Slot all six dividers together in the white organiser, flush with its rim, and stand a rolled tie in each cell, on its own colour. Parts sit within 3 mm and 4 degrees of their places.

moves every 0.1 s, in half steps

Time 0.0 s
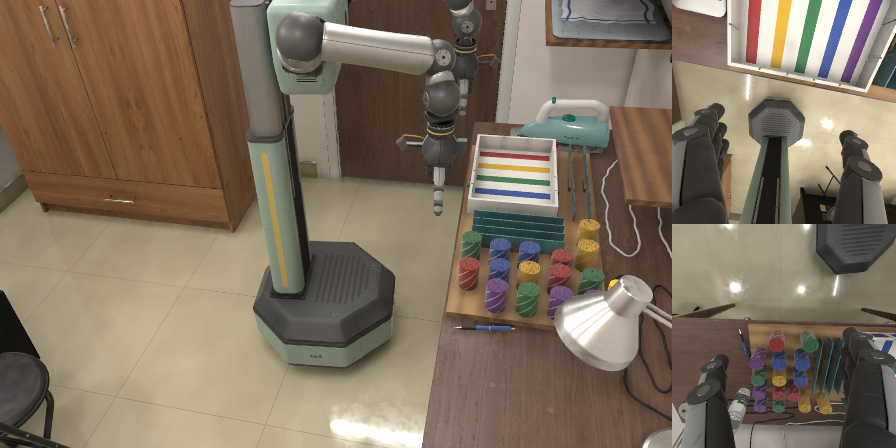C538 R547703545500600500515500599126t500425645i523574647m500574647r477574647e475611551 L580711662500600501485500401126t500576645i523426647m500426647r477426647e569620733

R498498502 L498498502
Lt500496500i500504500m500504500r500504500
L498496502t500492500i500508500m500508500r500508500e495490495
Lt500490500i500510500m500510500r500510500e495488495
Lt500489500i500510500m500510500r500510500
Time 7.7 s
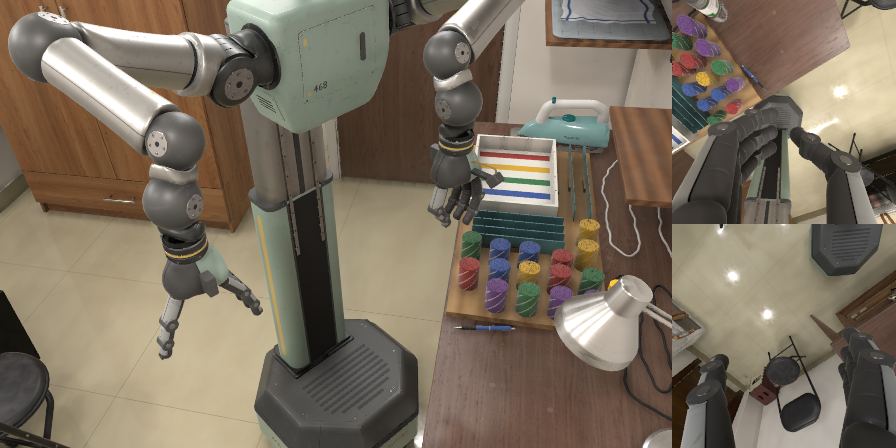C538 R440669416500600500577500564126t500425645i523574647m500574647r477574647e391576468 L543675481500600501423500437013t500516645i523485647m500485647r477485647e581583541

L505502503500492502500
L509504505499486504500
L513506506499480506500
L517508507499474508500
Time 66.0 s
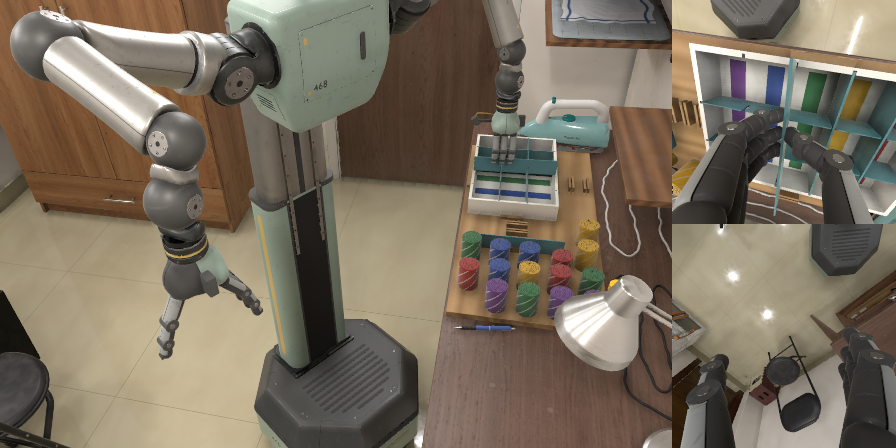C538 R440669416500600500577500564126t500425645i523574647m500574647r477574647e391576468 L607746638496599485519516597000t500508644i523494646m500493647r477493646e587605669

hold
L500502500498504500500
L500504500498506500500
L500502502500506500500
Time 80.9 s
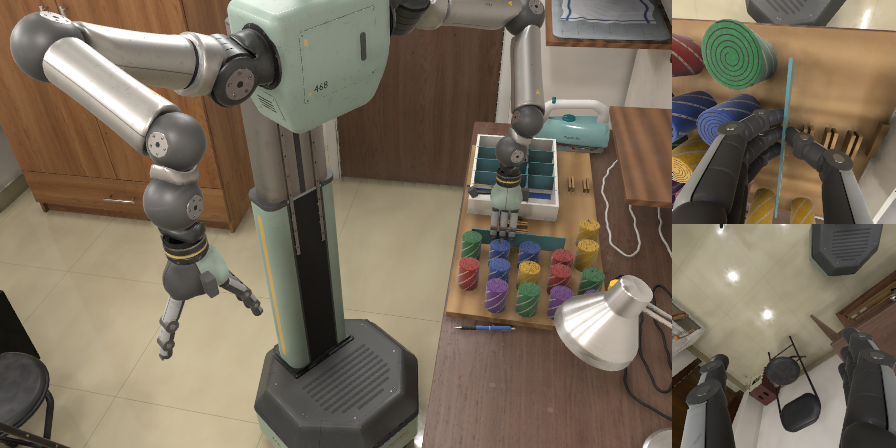C538 R440669415500600500577500564126t500425645i523574647m500574647r477574647e391576468 L592756566497599488526512596000t500508644i523494646m500493646r477493646e609638633

L507430554
L513446579
L516470599
L516488609
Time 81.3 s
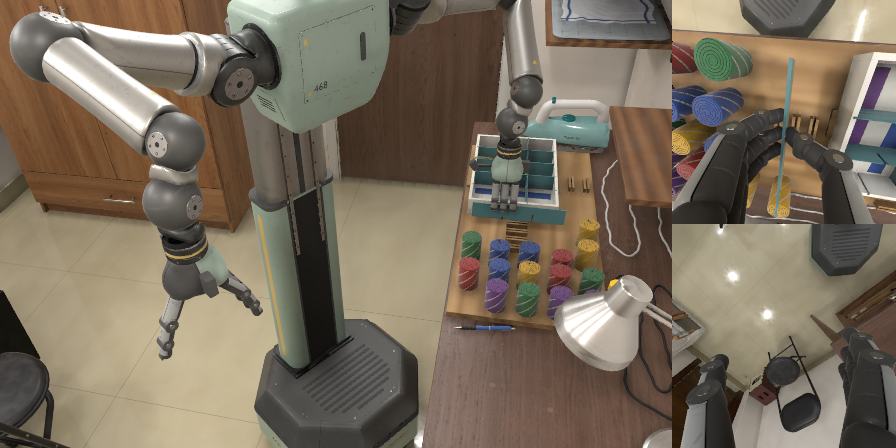C538 R440669416500600500577500564126t500425645i523574647m500574647r477574647e391576468 L595745582497599488526512596000t500508644i523494646m500493646r477493646e604626649

L516496609
L518500609
L517500603498500500500
L513498581
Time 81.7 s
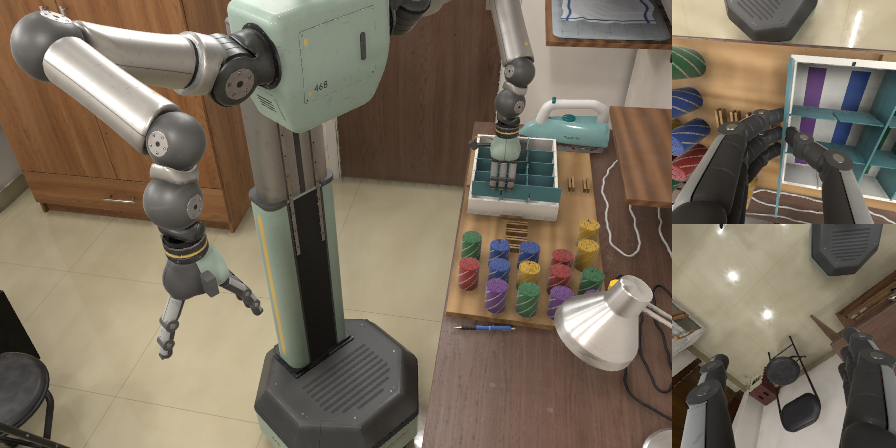C538 R440669416500600500577500564126t500425645i523574647m500574647r477574647e391576468 L599745605497599488526513596000t500508644i523494646m500493646r477493646e595615662

L509498553
L503500530
hold
hold
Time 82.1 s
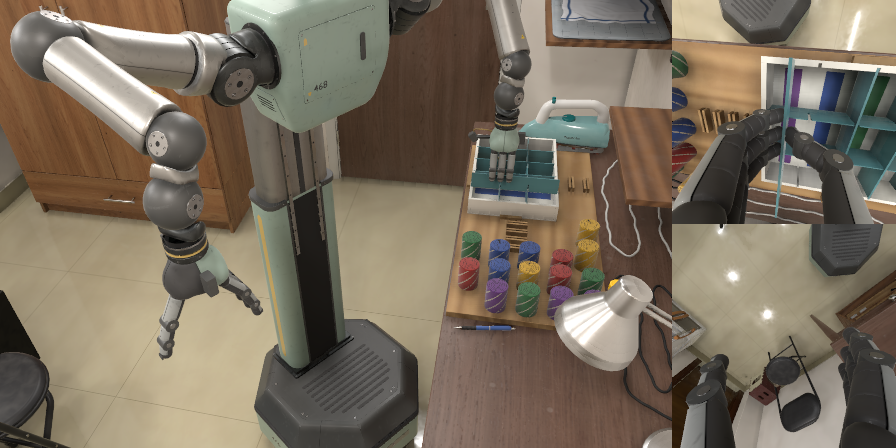C538 R440669416500600500577500564126t500425645i523574647m500574647r477574647e391576468 L600745612497599487526513596000t500508644i523494646m500493646r477493646e593611665

hold
hold
hold
L505500519
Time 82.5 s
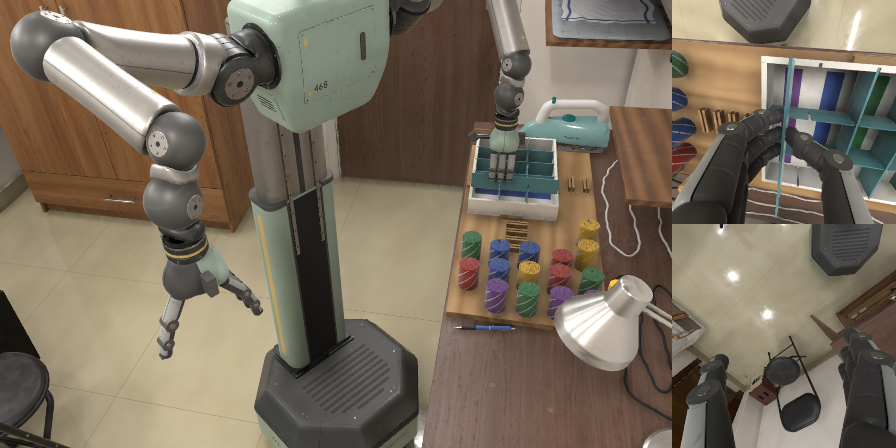C538 R440669416500600500577500564126t500425645i523574647m500574647r477574647e391576468 L600745612497599487526513596000t500508644i523494646m500493646r477493646e593611665

L510502537
L511508541498498500500e488494512
L510514535
L505518519
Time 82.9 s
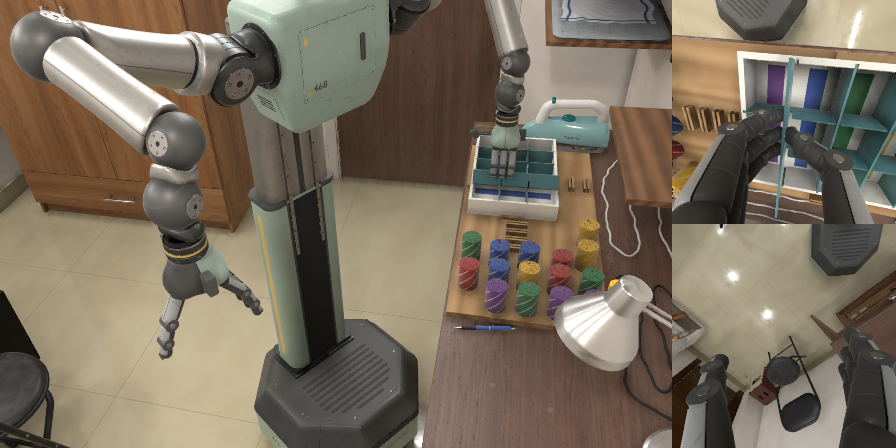C538 R440669416500600500577500564126t500425645i523574647m500574647r477574647e391576468 L603747620497599486525514596000t500508644i523493646m500493646r477493646e591610666

L499518508
L498512502
hold
hold
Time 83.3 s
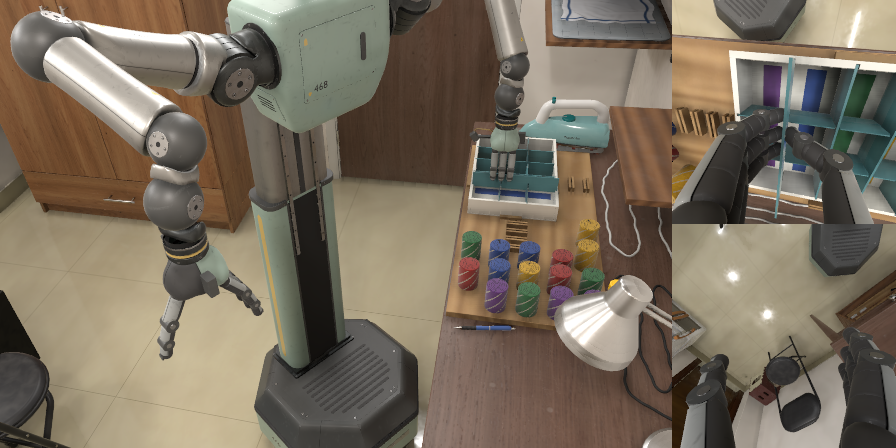C538 R440669415500600500577500564126t500425645i523574647m500574647r477574647e391576468 L603749620497599487525514596000t500508644i523494646m500493646r477493646e592612665

hold
hold
hold
L498504500504500497500t500480489i500511495r500511495
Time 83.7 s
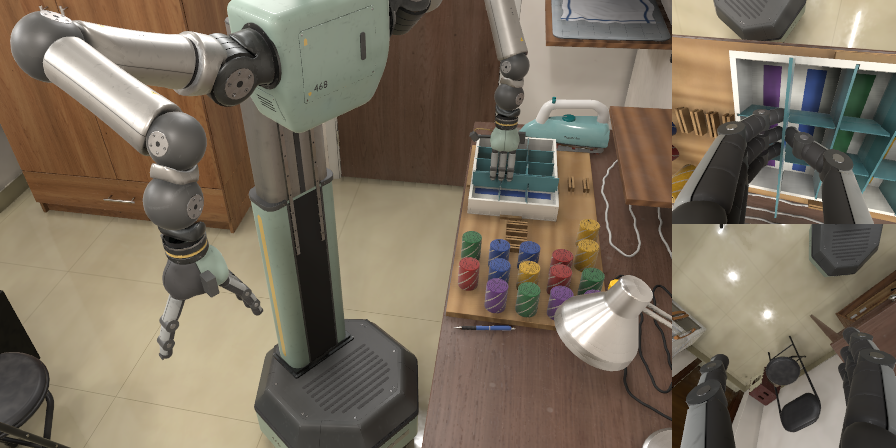C538 R440669416500600500577500564126t500425645i523574647m500574647r477574647e391576468 L603749620497599487525514596000t500508644i523494646m500493646r477493646e592612665

L498510498510500496500t500482491i500510496m500511495r500510496
L500514498513500496500t500483491r500509496
L500516500512500498500t500484492i500509496m500510495
L500512500508500499500r500508496
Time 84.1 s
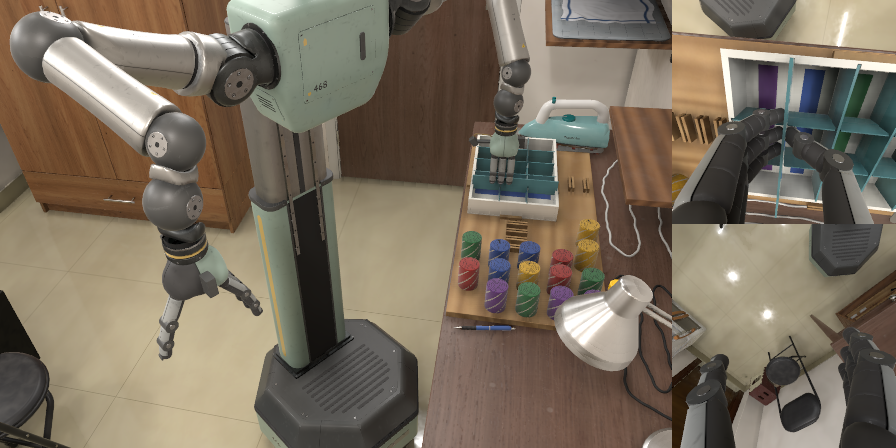C538 R440669415500600500577500564126t500425645i523574647m500574647r477574647e391576468 L603752620499600495525505597000t500508644i523493646m500493646r477493646e594615663

Lt500485493i500508497m500509496r500508497
hold
Lt500486493
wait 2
Lr500507497
L498500502t500489495i500506497m500507497r500506497
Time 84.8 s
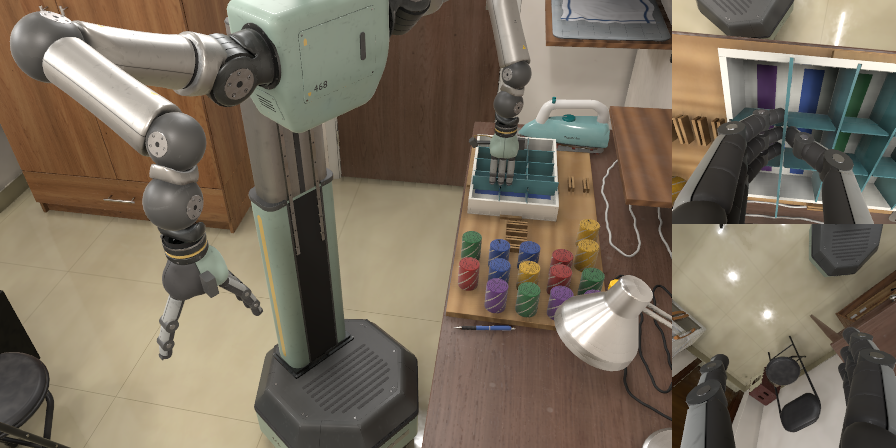C538 R440669416500600500577500564126t500425645i523574647m500574647r477574647e391576468 L603752620499600496525504597000t500509644i523493646m500493646r477493646e595616662

Lt500496498i500502499m500502499r500502499
Lt500501500i500499500m500499500r500499500
hold
Lt500501500i500499500m500499500r500499500
Li500499500r500499500
Lt500503500i500497500m500497500r500497500
Lt500507500i500494500m500494500r500494500
hold
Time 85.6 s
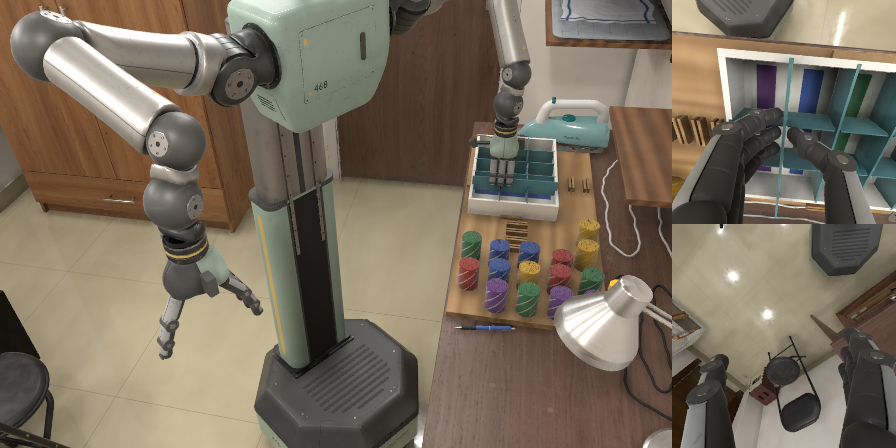C538 R440669416500600500577500564126t500425645i523574647m500574647r477574647e391576468 L603752620499600496525504597008t500514645i523488647m500488647r477488646e595616662

Lt500504500
L500498500i500498500
hold
L498496500
L498484502
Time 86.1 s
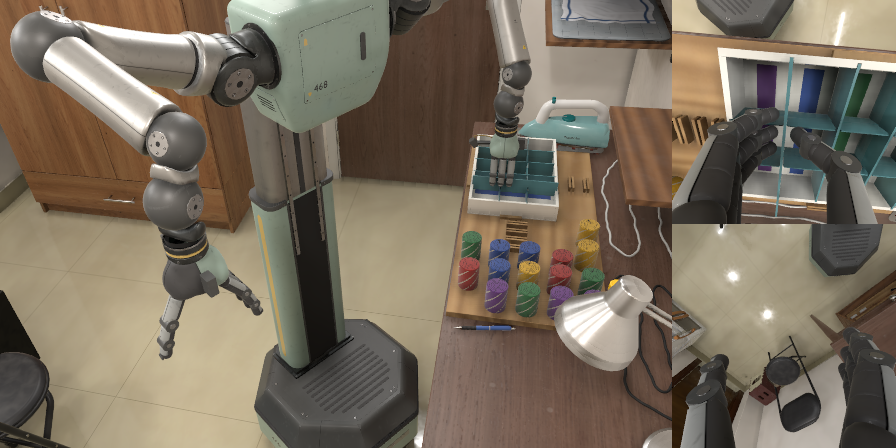C538 R440669416500600500577500564126t500425645i523574647m500574647r477574647e391576468 L603752620499600496525504597013t500517645i523485647m500485647r477485647e595615662

L502472502
L525466504502500500500
L546470509506500499500
L548482508506500499500
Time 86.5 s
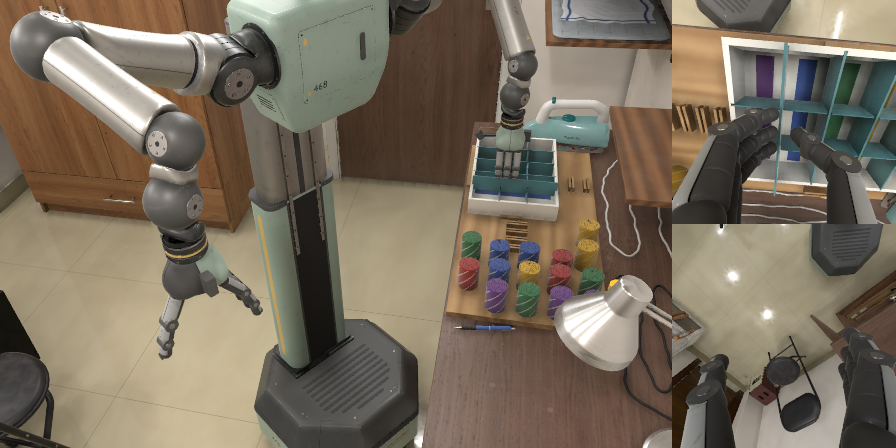C538 R440669416500600500577500564126t500425645i523574647m500574647r477574647e391576468 L608746621500600498525502597013t500517645i523485647m500485647r477485647e593613664

L537496506504500499500
L521508503504500499500
L504514501
L498518502
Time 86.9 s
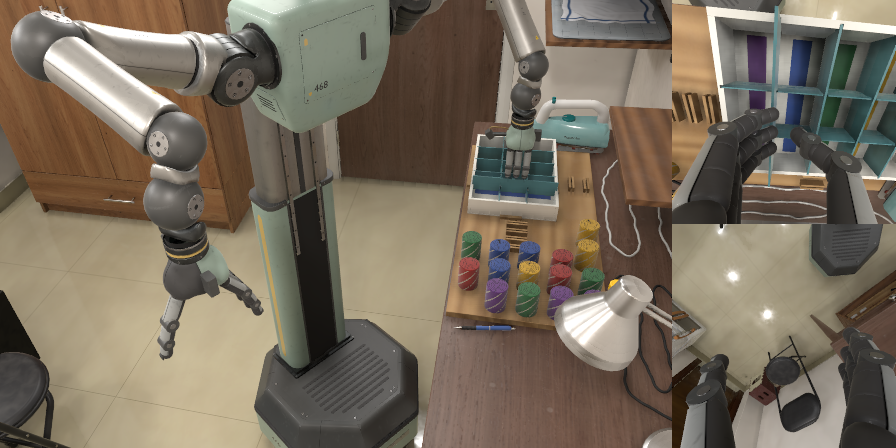C538 R440669416500600500577500564126t500425645i523574647m500574647r477574647e391576468 L613747621500600500525500597013t500517645i523485647m500485647r477485647e595614662

L498520502
L498522500
L498522500
L498524500i500498501m500498501
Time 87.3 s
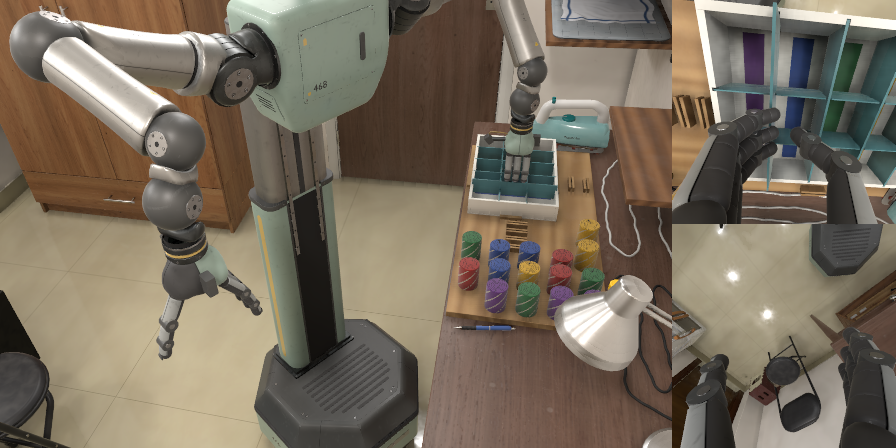C538 R440669416500600500577500564126t500425645i523574647m500574647r477574647e391576468 L613751621500600500525500597012t500517645i523487646m500487646r477486646e596617661

L498526500
L498524500i500497501m500497501r500498501
L498520500
hold
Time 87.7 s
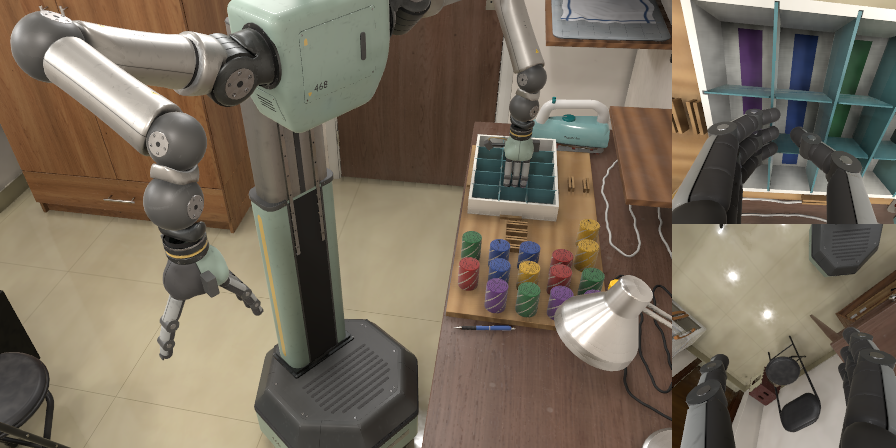C538 R440669416500600500577500564126t500425645i523574647m500574647r477574647e391576468 L613755621500600500525500597012t500517645i523487646m500487646r477487646e598619659

L498510502
hold
Li500496502m500495502
Lr500496502
Li500495502
L498506502t500502500i500492503m500492502r500493502
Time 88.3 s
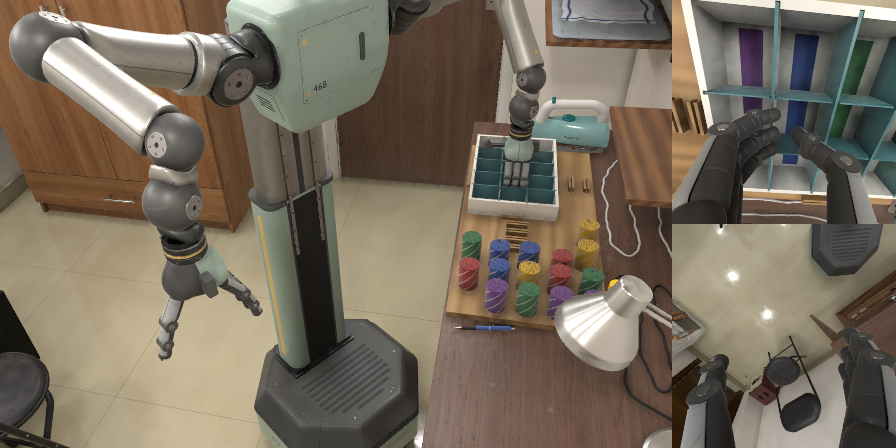C538 R440669415500600500577500564126t500425645i523574647m500574647r477574647e391576468 L613755621500600500525500597012t500517645i523487646m500487646r477487646e598619659

L498490502t500506500i500488503m500487502r500488502
L493474493t500509500i500483502m500483501r500484501
L473470462t500511500i500482500m500483500r500484500
L452476433t500512500i500490499m500490499r500490499
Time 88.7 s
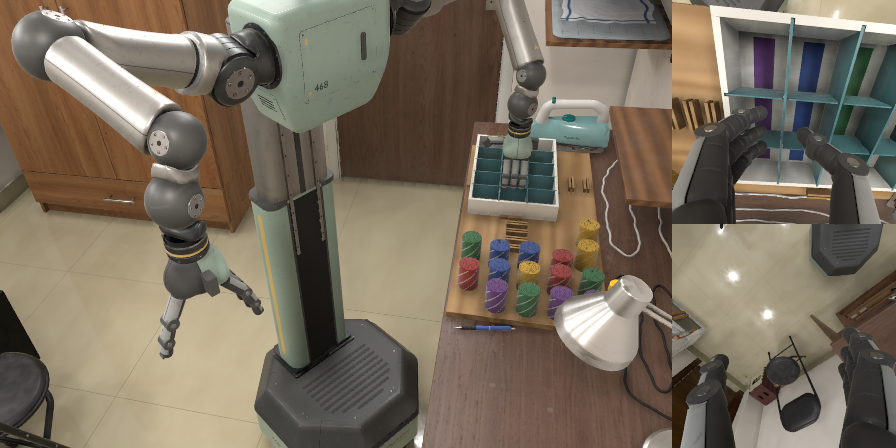C538 R440668416500600500577500564126t500425645i523574647m500574647r477574647e391576468 L609751616500600500525500597038t500525645i523470648m500470647r477471647e597618660

L439484415t500512500i500493499m500493499r500492499
L439490413t500513500i500493499m500494500r500493500
L441494414m500495500r500494500
L441496412t500506500i500496500
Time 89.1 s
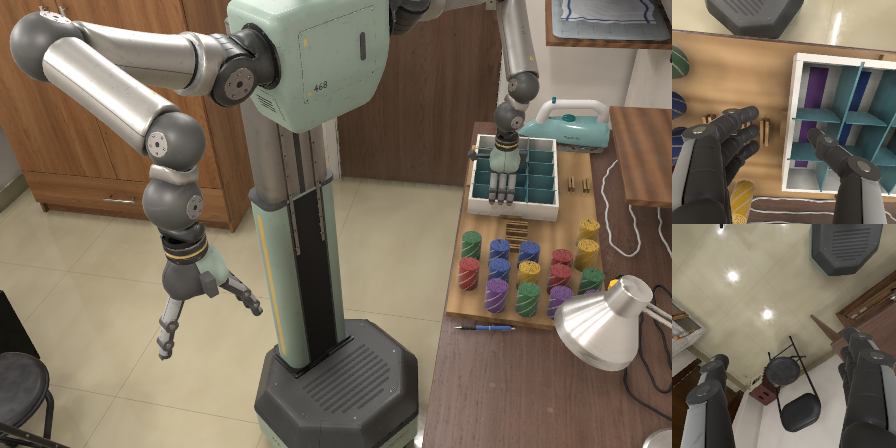C538 R440669415500600500577500564126t500425645i523574647m500574647r477574647e391576468 L596749597500600501525499597057t500538645i523463647m500463647r477463647e602624653

L441496412i500499500e532546438
L439496413e534546423
L441496412
L439496413
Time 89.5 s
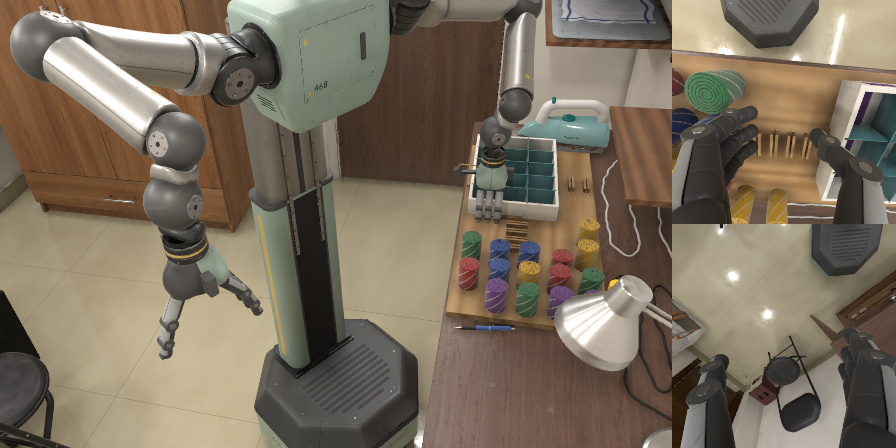C538 R440669416500600500577500564126t500425645i523574647m500574647r477574647e391576468 L584748577500600500525500597059t500539645i523462647m500462646r477462647e608634638

L437496413
L442496418
L455496434
L471498456
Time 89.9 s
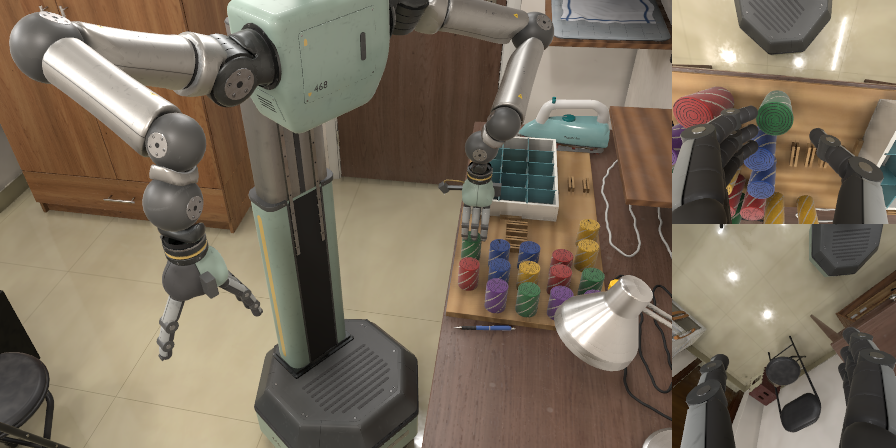C538 R440669415500600500577500564126t500425645i523574647m500574647r477574647e391576468 L573747561500600501525499597059t500539645i523462647m500462646r477462647e611645618

L485498480498500500500
L493498497
hold
hold
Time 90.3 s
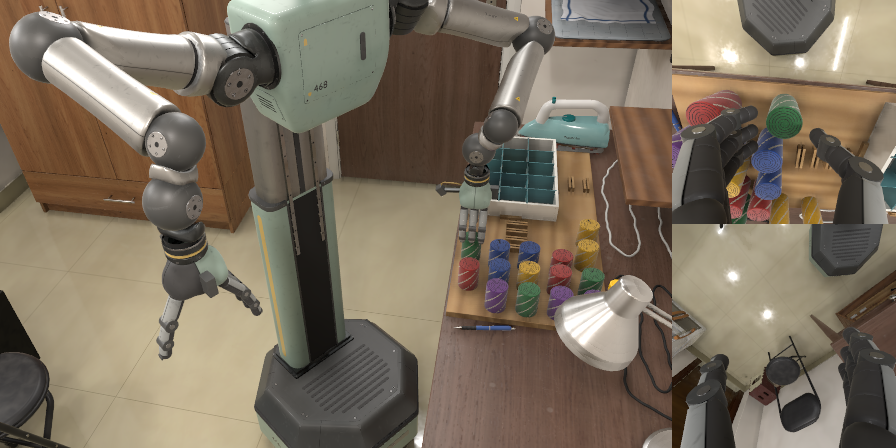C538 R440669416500600500577500564126t500425645i523574647m500574647r477574647e391576468 L571747560500600500525500597059t500539645i523462647m500462646r477462647e611646615

L500500502
hold
L500502502
L498514502
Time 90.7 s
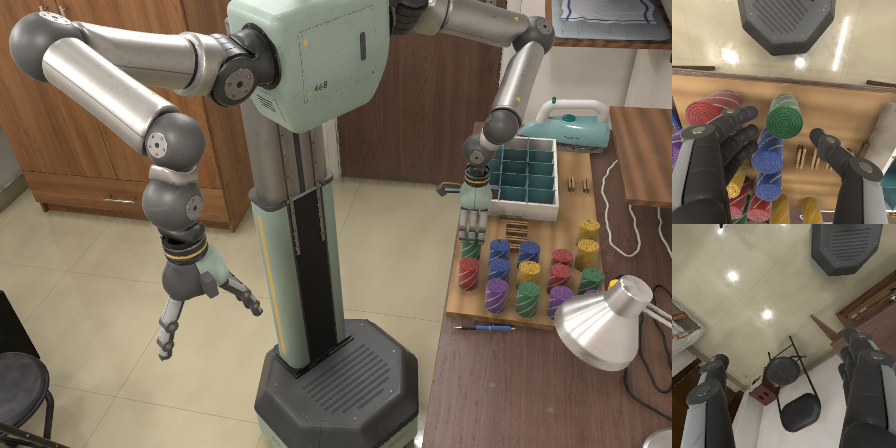C538 R440669415500600500577500564126t500425645i523574647m500574647r477574647e391576468 L571748559500600500525500597059t500539645i523462647m500462646r477462647e611646615

L498528502
L500534500
L500532500
L500520502
